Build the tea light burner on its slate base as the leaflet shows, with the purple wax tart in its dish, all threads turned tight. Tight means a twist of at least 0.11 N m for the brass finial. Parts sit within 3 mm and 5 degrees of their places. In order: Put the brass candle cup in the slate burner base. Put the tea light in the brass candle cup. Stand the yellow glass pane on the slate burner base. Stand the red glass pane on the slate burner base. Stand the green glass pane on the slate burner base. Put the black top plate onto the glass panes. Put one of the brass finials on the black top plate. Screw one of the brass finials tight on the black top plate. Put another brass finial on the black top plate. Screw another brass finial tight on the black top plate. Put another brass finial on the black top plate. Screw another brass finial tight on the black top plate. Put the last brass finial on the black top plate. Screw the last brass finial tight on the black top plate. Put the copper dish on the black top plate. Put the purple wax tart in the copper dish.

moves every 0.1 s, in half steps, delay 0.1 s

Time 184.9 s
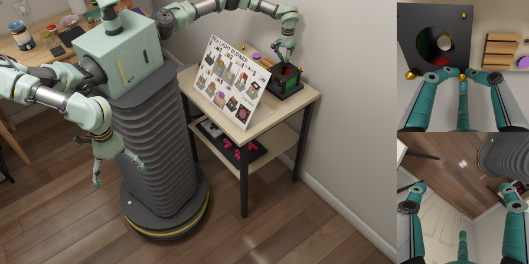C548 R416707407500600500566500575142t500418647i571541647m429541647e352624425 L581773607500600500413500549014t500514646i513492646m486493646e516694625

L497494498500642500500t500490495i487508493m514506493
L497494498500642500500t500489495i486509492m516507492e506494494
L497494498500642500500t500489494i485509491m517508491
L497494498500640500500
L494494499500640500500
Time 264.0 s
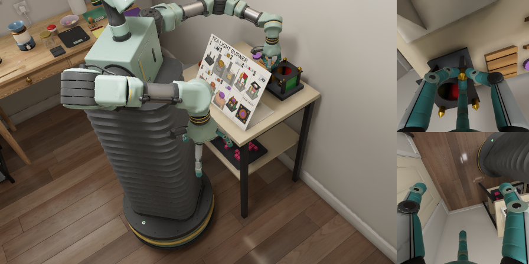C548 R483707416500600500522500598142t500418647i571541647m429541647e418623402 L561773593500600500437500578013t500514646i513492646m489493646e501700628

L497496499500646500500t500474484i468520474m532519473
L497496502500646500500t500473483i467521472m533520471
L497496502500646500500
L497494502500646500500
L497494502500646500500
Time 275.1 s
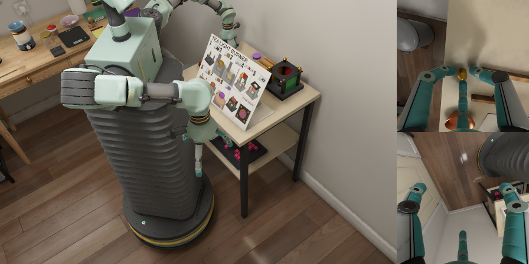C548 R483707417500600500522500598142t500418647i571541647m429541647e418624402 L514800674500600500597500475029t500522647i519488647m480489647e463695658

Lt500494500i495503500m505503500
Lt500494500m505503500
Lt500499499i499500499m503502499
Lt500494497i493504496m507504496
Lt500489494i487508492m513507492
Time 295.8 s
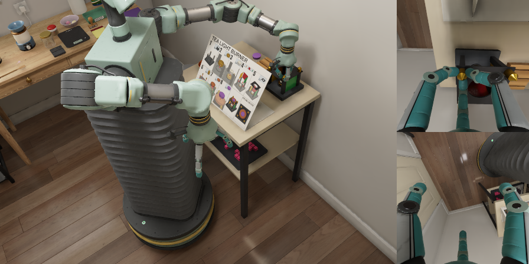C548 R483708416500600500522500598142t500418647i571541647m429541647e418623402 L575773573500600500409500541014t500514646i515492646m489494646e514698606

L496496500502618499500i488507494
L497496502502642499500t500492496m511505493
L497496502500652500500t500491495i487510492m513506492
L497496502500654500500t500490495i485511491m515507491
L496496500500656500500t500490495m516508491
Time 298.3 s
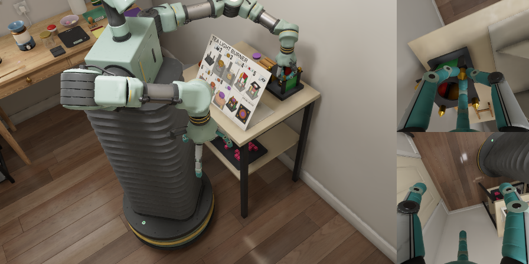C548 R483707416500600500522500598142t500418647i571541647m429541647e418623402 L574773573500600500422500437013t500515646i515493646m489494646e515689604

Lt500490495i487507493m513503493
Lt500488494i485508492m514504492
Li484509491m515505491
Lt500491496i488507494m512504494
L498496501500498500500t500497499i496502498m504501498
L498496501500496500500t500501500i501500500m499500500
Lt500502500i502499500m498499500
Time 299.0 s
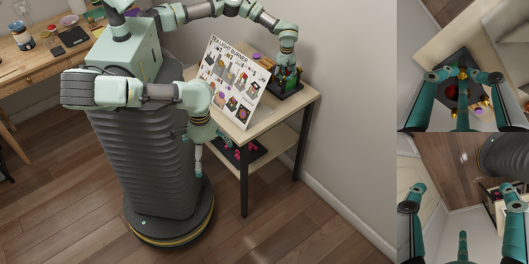C548 R483707416500600500522500598142t500418647i571541647m429541647e418623402 L575773573500600500413500451014t500515646i515493647m489494646e515689604

L498498501500488500500t500503500i503498500m498498500
L498498501500448500500m498498500
L497498499500402500500i501499500
L496498500500366500500
L496496500500352500500
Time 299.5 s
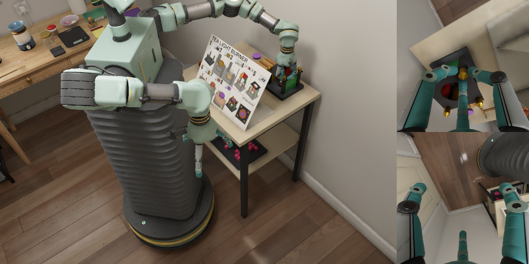C548 R483707416500600500522500598142t500418647i571541647m429541647e418623402 L575773573500600500428500431022t500519647i519491647m486492646e515690604

L497496502500346500500m499499500
L497496502500346500500t500501500m498499500
L498498501500344500500
L497498502500346500500
L497498502500346500500i500499500m499499500
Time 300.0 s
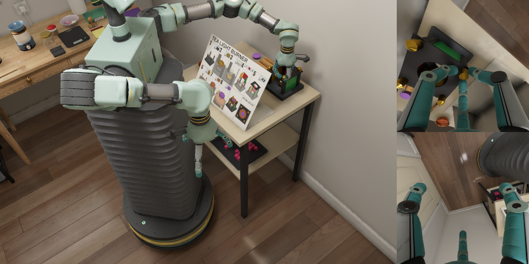C548 R483707416500600500522500598142t500418647i571541647m429541647e418623402 L575773573500600500517500401023t500520646i519491647m484491646e515691604

L496498500499346498500m499499500
L497498499500346500500
L497496499500344500500t500501500
L497496499500344500500
L497498499500346500500
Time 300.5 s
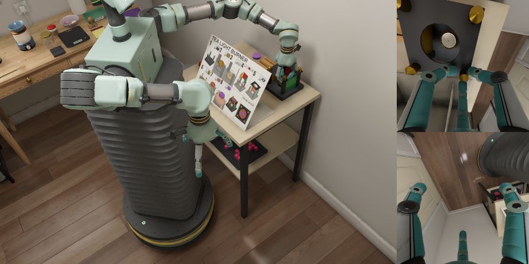C548 R483707416500600500522500598142t500418647i571541647m429541647e418623402 L575773573500600500598500482025t500520646i518490647m483490646e515693605

L496498500500346500500e501508495
L497498502500346500500
L498496501500346500500
L498496501500346500500i499500500
L497496499500346500500
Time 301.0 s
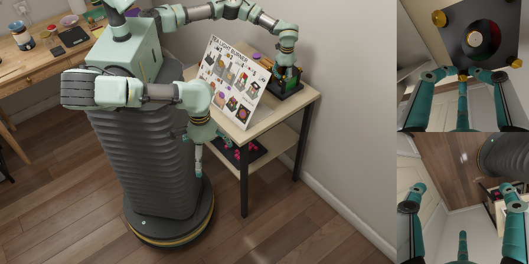C548 R483708416500600500522500598142t500418647i571541647m429541647e418624402 L575773573500600500560500580026t500521646i518490647m483490646e514694605

L496498500500344500500
L496498500500344500500
L497498502500346500500
L498496501500346500500
L498496501500354500500
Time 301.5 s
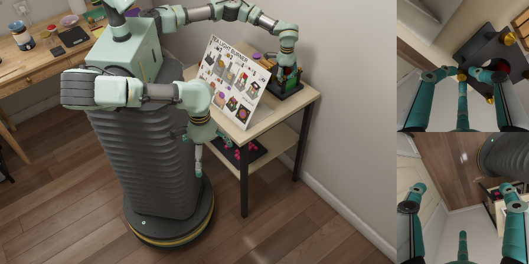C548 R483707416500600500522500598142t500418647i571541647m429541647e418624402 L575773573500600500455500589025t500521646i518490647m483490646e514696606

L497498499500394500500
L496498500500442500500
hold
hold
hold
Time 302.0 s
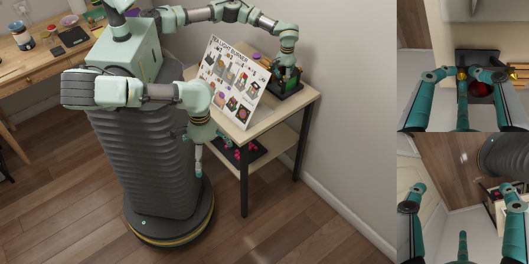C548 R483707416500600500522500598142t500418647i571541647m429541647e418624402 L575773573500600500409500541025t500521646i518490647m483490646e514698606

hold
Lt500495500i495503500m503502500
hold
Lt500495500i497501499m503502500
Lt500495500i500500499m504502500
Lt500495500m504502500
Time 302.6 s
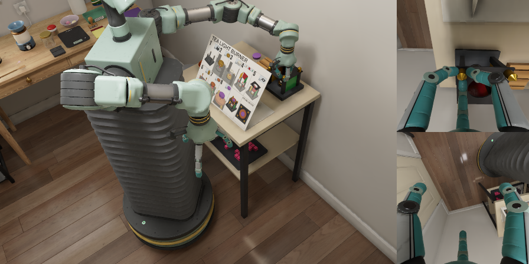C548 R483707416500600500522500598142t500418647i571541647m429541647e418624402 L575773573500600500409500541018t500515647i516491647m486492646e514698606

Lt500501500m504502500
Lt500496498i492504497m504503498
Lt500492495i487508493m509506494
L497498499499526498500t500490495i486508493m509506494
L497496499499574498500t500491496
L498496501500618500500m510505495
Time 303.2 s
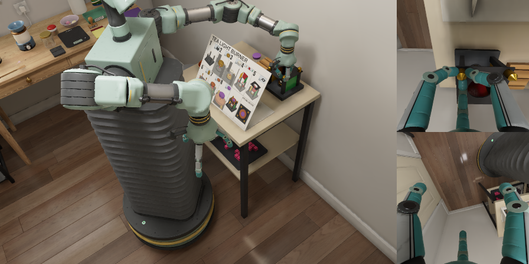C548 R483708416500600500522500598142t500418647i571541647m429541647e418624402 L575773573500600500410500543014t500513646i515491646m488493646e514698606

L498496501500642500500t500491496m511505494
L498496501500652500500t500490495i487510493m513506493
L496496500500654500500t500489494i485511491m514507491
L496496500502656499500t500488494i484512491m515508491
L496496500502656499500
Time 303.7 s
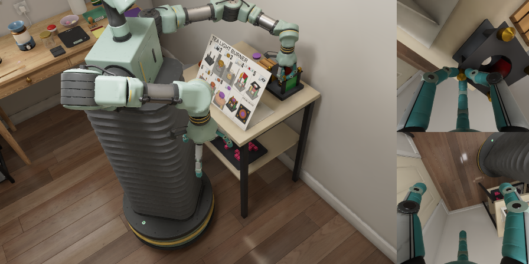C548 R483707416500600500522500598142t500418647i571541647m429541647e418624402 L575773573500600500472500596014t500513646i514491646m488493646e514696606

L494496501500656500500i485512491m516507491
L494496501500654500500
L495496503500654500500
L495496503500656500500
L493496504500656500500
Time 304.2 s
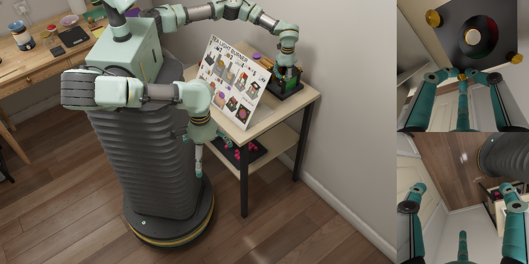C548 R483708416500600500522500598142t500418647i571541647m429541647e418624402 L575773572500600500581500559013t500513646i513491646m487494646e514694605

L494496506502656499500
L494496506502654499500
L494496506502654499500i487512491m517505491
L495496508500654500500
L497496507500656500500
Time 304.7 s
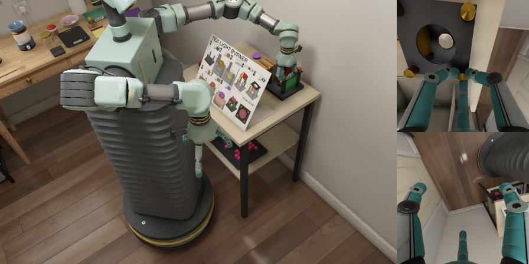C548 R483708416500600500522500598142t500418647i571541647m429541647e418624402 L575773572501600500589499453013t500514646i514492646m487494646e515692605

L498496508500656500500
L498496508502656499500
L498496508502654499500
L500496507502654499500
L500496507502654499500
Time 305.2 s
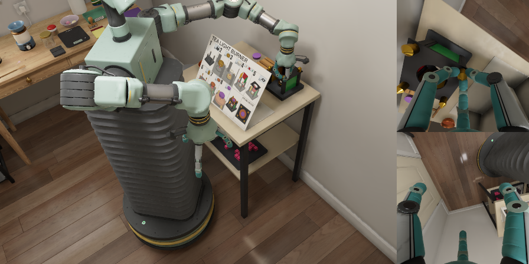C548 R483708416500600500522500598142t500418647i571541647m429541647e418624402 L574773572500600500497500400013t500514646i514493646m488494646e515691604

L500496504500654500500
L500496504500628500500
L500496504500582500500
hold
hold
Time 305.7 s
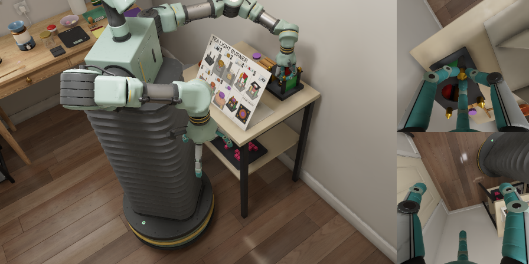C548 R483707416500600500522500598142t500418647i571541647m429541647e418624402 L574773573500600500416500446013t500514646i515493646m489493646e515690604

hold
hold
Lt500490495i488507493m511504494
L499496503501496497500t500497498i496503498m504501498
Lt500501500i501500500m499500500
L499496503500486500500t500502500i502499500m498499500
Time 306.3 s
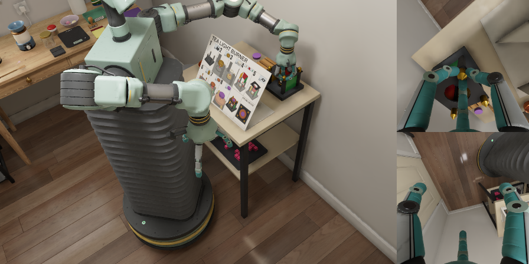C548 R483707416500600500522500598142t500418647i571541647m429541647e418624402 L574773573500600500413500451014t500515647i516493647m488493646e515690604

L498496501500446500500t500503500i502498500m497498500
L498498501500400500500t500503500i503498500m497498500
L497498499500366500500t500502499i502499500
L496498500500352500500i501500500
L497496502500348500500t500501500i499500500m499499500
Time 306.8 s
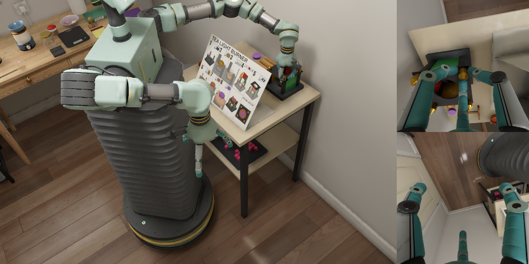C548 R483707416500600500522500598142t500418647i571541647m429541647e418624402 L575773573500600500453500412023t500520646i519491647m485491646e515690604

L497496502500346500500i499499500m498499500
L497496499499346498500
L497498499500346500500m499499501
L496498500500346500500m499499501e501506495
L497498502500344500500
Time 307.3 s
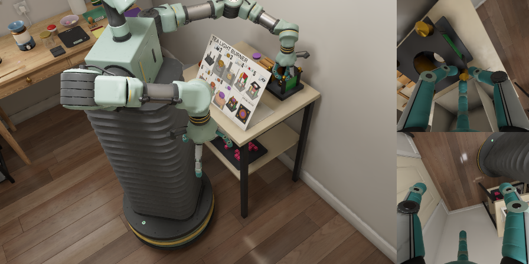C548 R483707416500600500522500598142t500418647i571541647m429541647e418624402 L575773573500600500548500412025t500520647i518490647m483490646e515691604

L497498502500344500500
L498496501500344500500
L497498499500346500500
L497496499500346500500
L497496499500346500500
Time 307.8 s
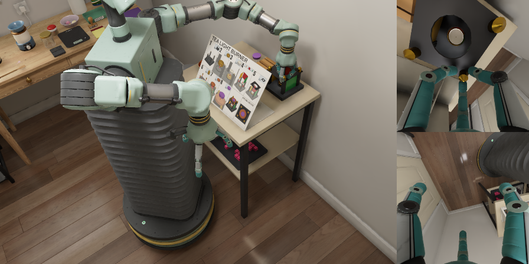C548 R483707416500600500522500598142t500418647i571541647m429541647e418624402 L575773573500600500599500515025t500520647i518490647m482490647e515692605

L497496502500346500500
L496498500500346500500
L496498500500346500500
L497498499500346500500
L498498501500346500500
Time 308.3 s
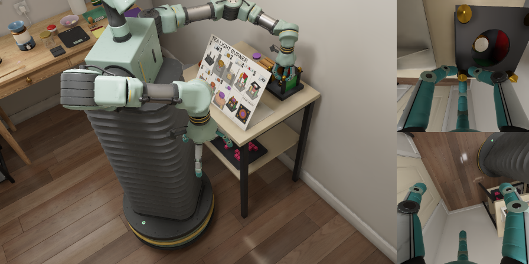C548 R483707416500600500522500598142t500418647i571541647m429541647e418624402 L575773573500600500531500595025t500520647i518490647m482490647e514694606

L498498501500344500500
L497498502500344500500
L497496502500344500500
L496496500500354500500
L497498499500396500500
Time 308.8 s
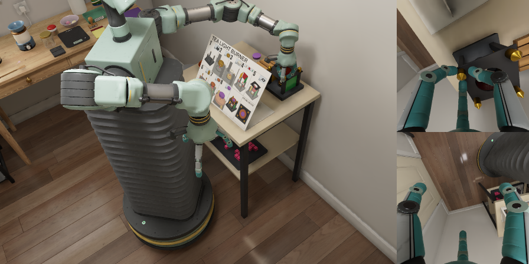C548 R483707416500600500522500598142t500418647i571541647m429541647e418624402 L575773573500600500428500570025t500520647i518490647m482490647e514697606

L497498499500442500500
hold
hold
hold
hold
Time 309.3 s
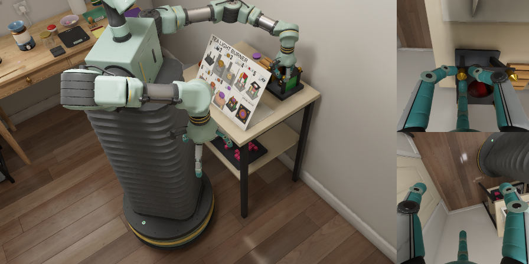C548 R483707416500600500522500598142t500418647i571541647m429541647e418624402 L575773573500600500408500540025t500520647i518490647m482490647e514698606

Lt500495500i495502500m505503500
hold
Lt500495500i495502500m505503500
Lt500495500i499500500m505503500
Lt500499499i498501499m501501499
Lt500489494i484509491m514508491
Lt500481488i474515482m524514482
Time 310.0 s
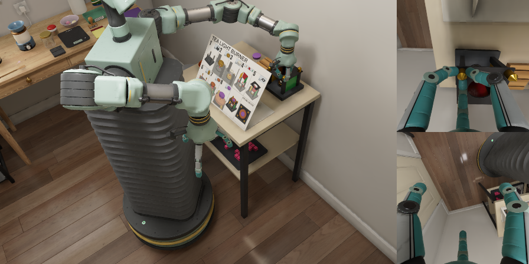C548 R483707416500600500522500598142t500418647i571541647m429541647e418624402 L575773573500600500409500540016t500515647i516491647m487492648e514698606

Lt500480489i473516481m525515482
L497496502499526498500m524514483
L497494502499570498500i474515482
L497494502500610500500m524513483
L497496502502634499500
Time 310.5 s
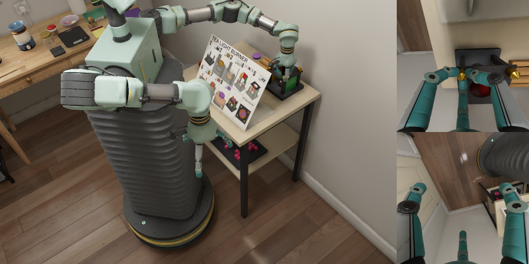C548 R483707416500600500522500598142t500418647i571541647m429541647e418624402 L575773573500600500415500553013t500513646i514492646m488494646e514698606

L497496502502642499500t500480488i473516480m526514481
L497494502500644500500t500478486i470518476m529516477
L497494502500646500500t500475484i467520473m532517474
L497494502500646500500t500475483i466521471m533518472
L494494501502646499500
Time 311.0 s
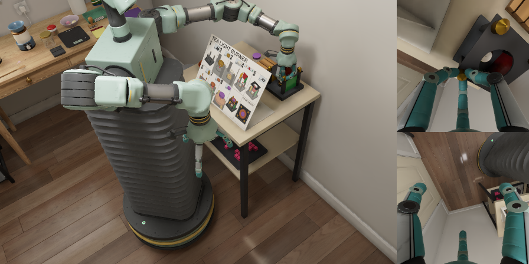C548 R483708416500600500522500598142t500418647i571541647m429541647e418624402 L575773573500600500497500600012t500513645i513491646m488493646e514696606

L495494503502646499500
L495494503500646500500
L495494503500646500500
L495494503500644500500i468522472m535516472
L495494503502644499500
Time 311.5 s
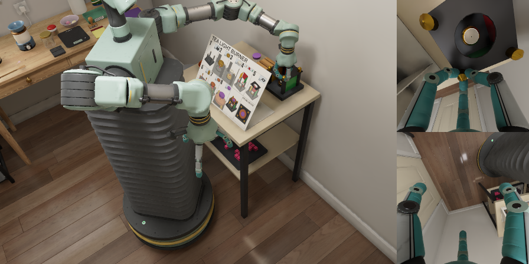C548 R483708416500600500522500598142t500418647i571541647m429541647e418624402 L575773573500600499585500552012t500513645i512491646m487495646e514694605

L496494505502644499500
L496494505502646499500
L494494506500646500500
L497494507500646500500
L497494507500644500500t500474483i469522472m535514471
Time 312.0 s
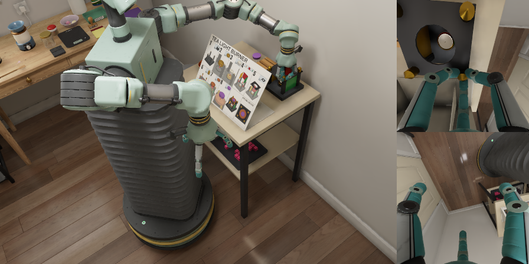C548 R483708416500600500522500598142t500418647i571541647m429541647e418624402 L575773572500600500588500452012t500513645i512492646m487495646e515692605

L497494507502644499500
L497494507502646499500
L497494507500646500500
L499494505500640500500
L499494505500630500500
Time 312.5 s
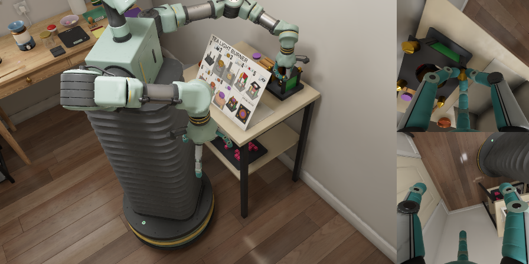C548 R483708416500600500522500598142t500418647i571541647m429541647e418624402 L574773572500600500503500400012t500513645i513492646m488495646e515691604

L499494505499616498500m535514472
L499494505499602498500
L499494505500586500500
L499494505502568499500
L499494505502550499500
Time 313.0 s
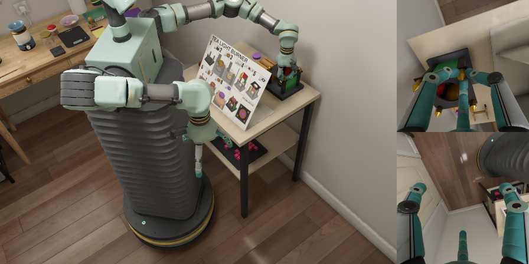C548 R483708416500600500522500598142t500418647i571541647m429541647e418624402 L574773572500600499429500430012t500513645i512492646m488495646e515690604

L499494505502536499500i470524472m537512472
L499494505500522500500
Li472526472m538510472
hold
hold
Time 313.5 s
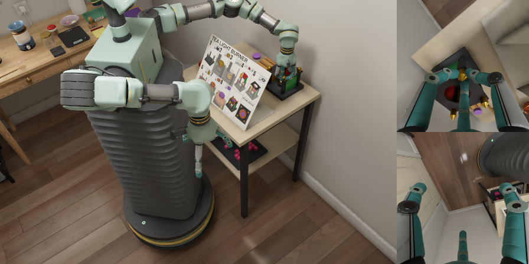C548 R483708416500600500522500598142t500418647i571541647m429541647e418624402 L574773572500600500413500450012t500513645i511490646m487497645e515690604

Lt499474483i472528472m538508472
hold
Lt499480488i475521479m531509479
Lt500493497i492509495m511503495
Lt500501500i501500500m499500500
Lt500502500i502499500m499499500
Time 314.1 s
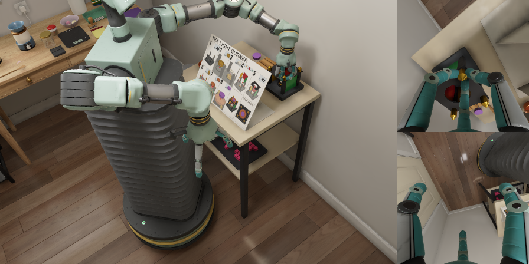C548 R483708416500600500522500598142t500418647i571541647m429541647e418624402 L575773573500600500413500450014t500515646i512490646m486497646e515690603

L498494504t500502499i502498499m498498499
Lt500503499i503498499m497497499
Lt500512500i511496500m490491501
Lt500522500i518493501m483487501
Lt500525501i523490501m478484501
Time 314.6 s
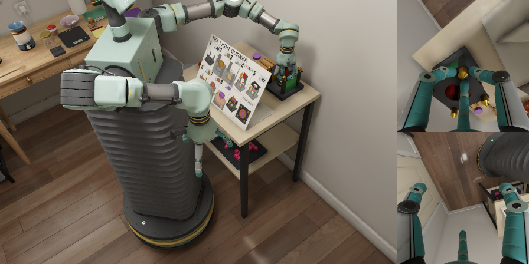C548 R483707416500600500522500598142t500418647i571541647m429541647e418624402 L575773573500600500413500450026t500522646i517487646m482493645e515689604

Lt500525500i524488500m477484500
Lt500522500i523488500m478486500
hold
Lm492495500
hold
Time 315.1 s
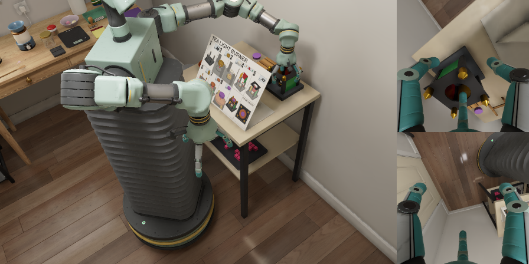C548 R483707416500600500522500598142t500418647i571541647m429541647e418624402 L575773573500600500413500450102t500559646i551471647m449471647e515690604

Lt500501500
hold
L497494499
L496476500
L495454503
L493430519500498500500
L484420540500494500500
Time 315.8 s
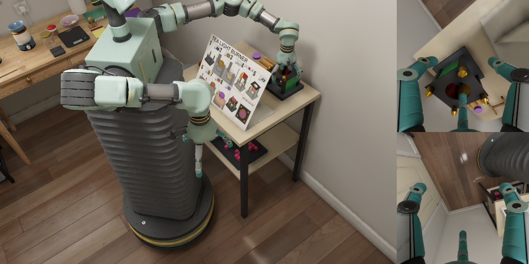C548 R483708416500600500522500598142t500418647i571541647m429541647e418624402 L575770573500600500413500450105t500561646i553470647m448470647e515688604

L471442579500486500500
L457474615500478500500
L451504640500472500500
L449516648500472500500
L448520649500472500500e441508587
